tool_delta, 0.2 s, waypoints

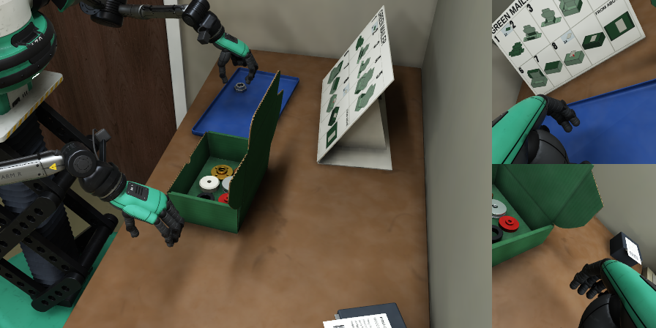R -183 757 714, -1 100 1, 100 1 2, 56, tips 15 12 125, 21 82 125, 4 82 125, -12 83 121, -27 85 110. L -28 766 1311, -1 100 0, -100 -1 -7, 48, tips 15 -15 125, 23 -79 125, 6 -78 125, -10 -40 66, -21 -39 59. Base. Camera 1656, 0 64 77, 100 0 0

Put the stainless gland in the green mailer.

R500500500500500500499t500501500i500500500m500500500r500499500l500500500 L391484512500500465501t500500500i500500500m500500500r500500500l501500500 B500500500
